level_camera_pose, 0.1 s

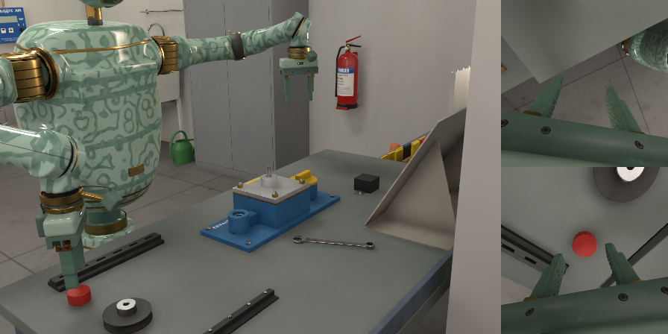R -323 428 769, 0 100 1, 16 1 -99, 57. L 140 278 1542, 0 100 0, -99 0 -15, 60. Base. Camera 491, -1 31 95, 100 4 0
R419607442500600501516501401057 L535570635500600500401500485060 B500500500

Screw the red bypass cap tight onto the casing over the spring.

R419612442500600500516500401057
